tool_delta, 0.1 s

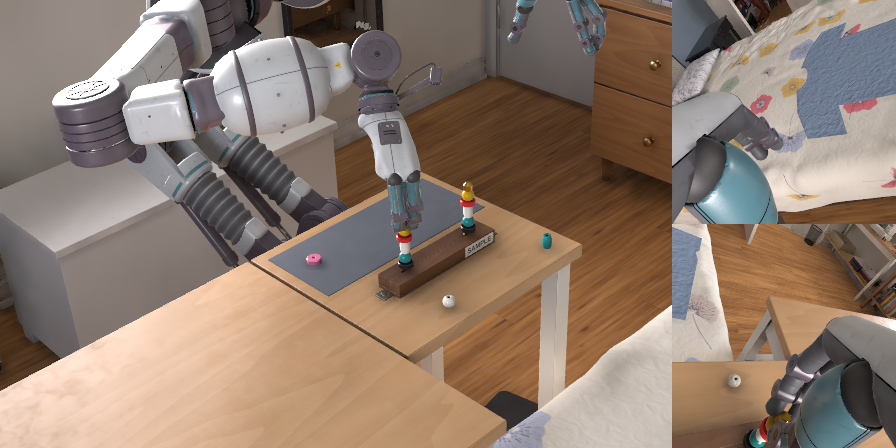R 42 933 1531, 2 100 2, 7 1 -100, 5, tips 22 45 153, 34 69 154, 9 71 154. L 329 789 1863, 0 100 0, -88 0 48, 119, tips 22 14 152, 30 -130 154, 6 -130 154. Camera 1058, -4 52 85, 100 7 0

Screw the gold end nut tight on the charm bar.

R500501499498499550495t501508498i499496498m500495498 L500500500
